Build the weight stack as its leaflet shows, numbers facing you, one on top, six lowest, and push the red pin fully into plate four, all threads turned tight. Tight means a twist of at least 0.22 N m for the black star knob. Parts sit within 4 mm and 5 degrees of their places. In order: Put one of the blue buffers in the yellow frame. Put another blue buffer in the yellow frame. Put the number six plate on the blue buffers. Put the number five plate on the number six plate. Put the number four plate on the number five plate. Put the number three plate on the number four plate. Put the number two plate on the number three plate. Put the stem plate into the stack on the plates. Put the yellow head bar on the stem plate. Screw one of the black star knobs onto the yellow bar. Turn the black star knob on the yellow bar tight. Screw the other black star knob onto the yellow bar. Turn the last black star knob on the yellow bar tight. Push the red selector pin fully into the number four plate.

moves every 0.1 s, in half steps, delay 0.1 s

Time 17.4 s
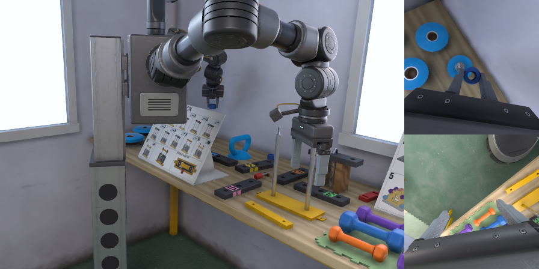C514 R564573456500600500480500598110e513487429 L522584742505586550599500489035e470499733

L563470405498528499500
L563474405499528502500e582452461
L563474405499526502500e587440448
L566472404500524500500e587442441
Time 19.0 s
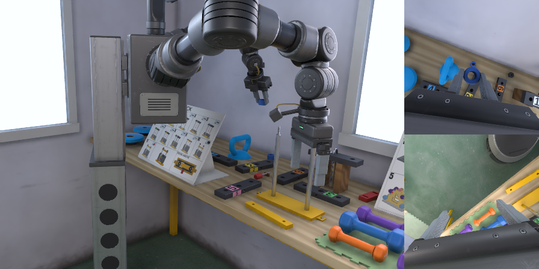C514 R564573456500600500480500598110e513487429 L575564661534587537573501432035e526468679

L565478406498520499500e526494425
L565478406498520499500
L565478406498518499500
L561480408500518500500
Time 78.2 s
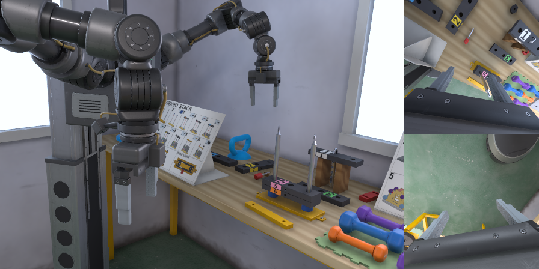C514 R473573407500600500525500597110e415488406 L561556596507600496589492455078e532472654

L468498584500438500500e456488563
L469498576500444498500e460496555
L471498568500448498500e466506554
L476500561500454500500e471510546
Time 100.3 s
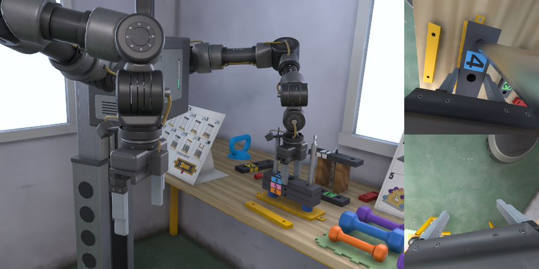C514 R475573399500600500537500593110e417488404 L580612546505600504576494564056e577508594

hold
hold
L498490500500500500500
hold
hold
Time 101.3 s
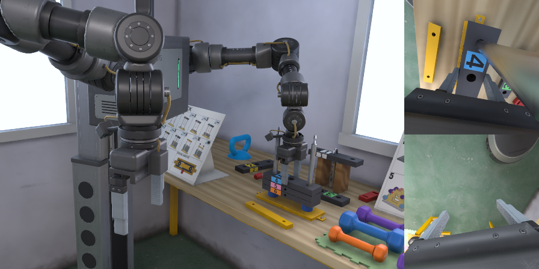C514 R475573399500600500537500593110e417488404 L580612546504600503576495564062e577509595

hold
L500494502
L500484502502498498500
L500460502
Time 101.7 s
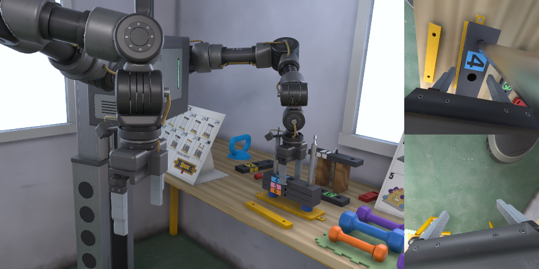C514 R475574399500600500537500593110e417488404 L580611546505600504576494564072e577508595

L500438500
L500414502498500500500
L500402502498500502500e489428523
L508412507496500504500e490438527
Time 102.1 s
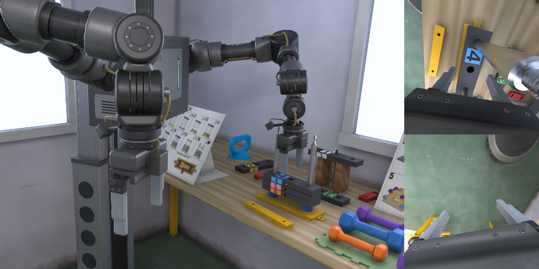C514 R475574399500600500537500593110e417488404 L580599546506600504576493565072e576500597

L519440513496500506503e494460532
L538486526496500506500
L556530537498500504504
L565558542
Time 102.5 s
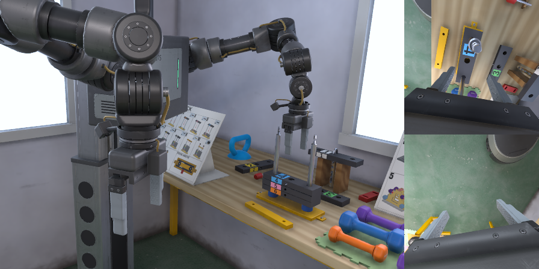C514 R475573399500600500537500593110e417488404 L584587549503600501576497565075e575492604

L567566544
L563568542498500500500
L556566539
L552564537500500500500e506544504
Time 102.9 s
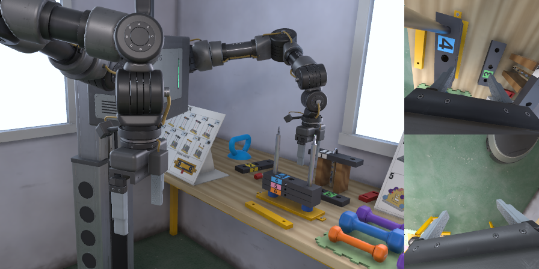C514 R475573399500600500537500593110e417488404 L598600557501600500576499565076e578501608

L550562535e504544500
L544556527e504548500
L535546522e504548504
L527536518e504532500
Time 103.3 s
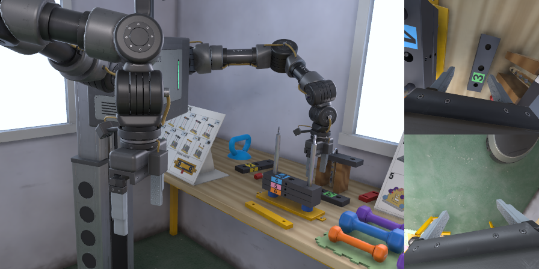C514 R475574399500600500537500593110e417488404 L608613564500600500576499565076e579512609

L517528515
L510516507498500500500
L506510504
L504504502
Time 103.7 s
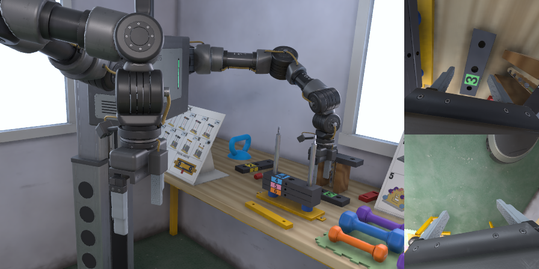C514 R475573399500600500537500593110e417488404 L613619567500600500576500565076e579517608

hold
hold
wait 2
L502500500
L502502500
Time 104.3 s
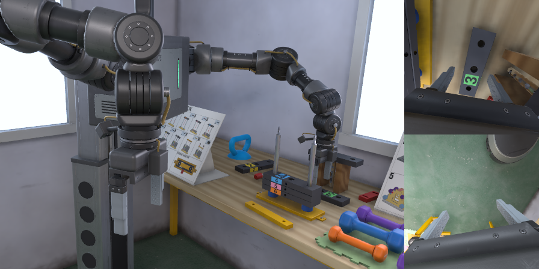C514 R475573399500600500537500593110e417488404 L613620567500600500576500565076e579517608

hold
L500500500
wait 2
L500508500
L502516500
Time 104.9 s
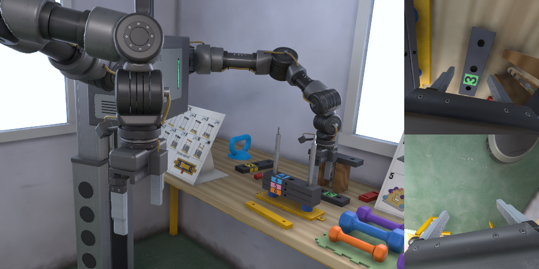C514 R475573399500600500537500593110e417488404 L614620567500600500576500565076e579518608

L502530498502500502500
L504540498
L502546498e495546488
L500544502
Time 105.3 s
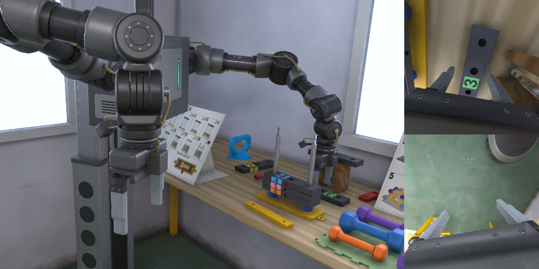C514 R475573399500600500537500593110e417488404 L614625567500600500576500565076e579522605

L498532502500502500500
L500520500500502498460
L500510498500500498460
L500504498500500500460
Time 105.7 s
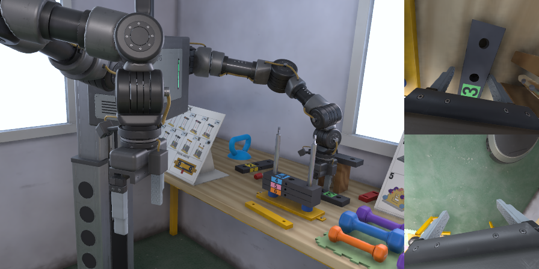C514 R475573399500600500537500593110e417488404 L614633567500600501576500564076e578529604

L498502498500500502460
L496500496500500500490
L496500496500500500490
L496500496500500500490
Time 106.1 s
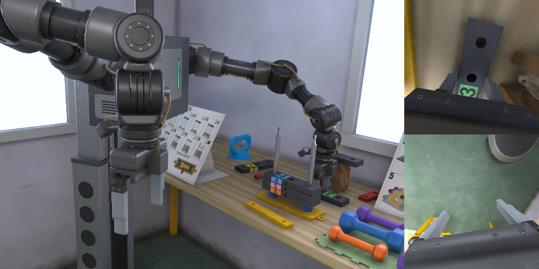C514 R475573399500600500537500593110e417488404 L615633567500600501576499565056e578529604

L496496496
L496492496
L498480498
L498466498
L502448498
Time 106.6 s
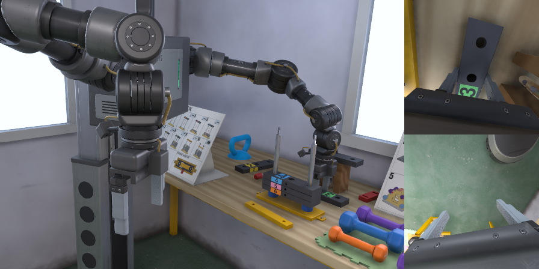C514 R475574399500600500537500593110e417488404 L614633567500600501576500565056e578529604

L500436498
L498418500
L498416500
L500424500498500498500
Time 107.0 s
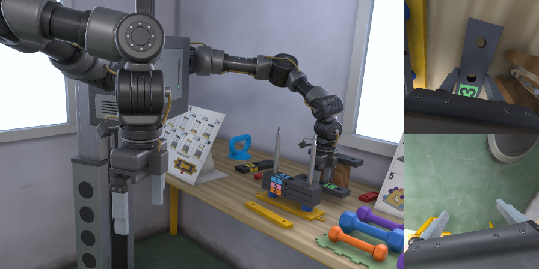C514 R475573399500600500537500593110e417488404 L614622567500600501576500565056e579522607

L498442500
L500458500
L498476498e500478500
L498486500
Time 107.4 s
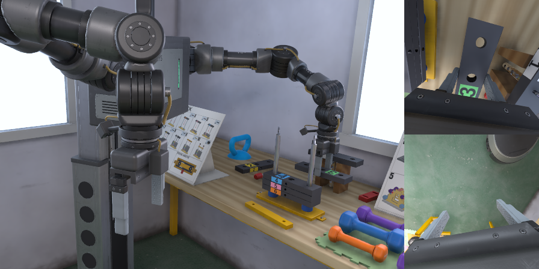C514 R475573399500600500537500593110e417488404 L614611567500600500576500565056e579515610

hold
hold
hold
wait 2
L496488500
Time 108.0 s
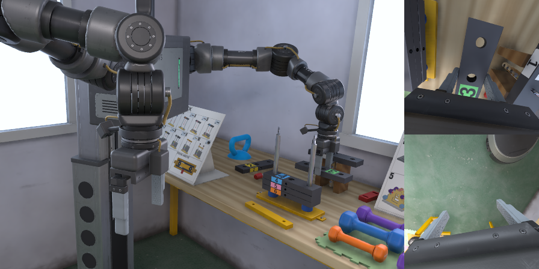C514 R475573399500600500537500593110e417487404 L614611567500600500576500565056e579514610

L496486500
hold
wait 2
L496482498500506500500
L496474498500514500500
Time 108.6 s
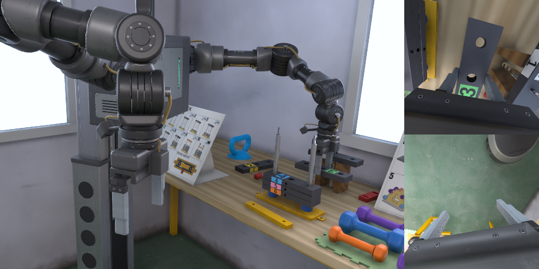C514 R475573399500600500537500593110e417487404 L614611567500600500576500565056e579513610

L494460496500526500500
L492446496500536500500
L490432495500546500500
L490426495500554500500
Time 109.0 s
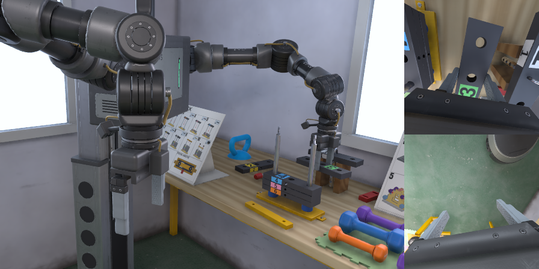C514 R476573399500600500537500593110e417487404 L613605567500600500587500550056e579509611

L490424495500556500500
L490424495500556500500e488440501
L490422495500556498500e486438501
L490422495500556498500e486442499
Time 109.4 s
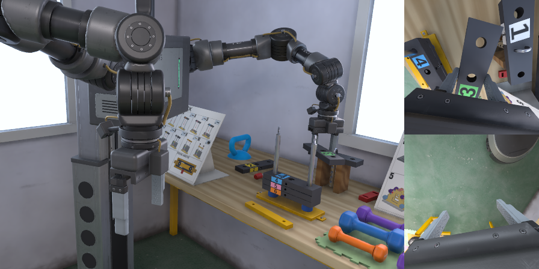C514 R475574399500600500537500593110e417488404 L612592566500600500599500511056e577498611

L490422495500558500500e484442497
L490424495500558500500e484446495
L490426495500556500500e486458501
L486426493500556500500e486460501
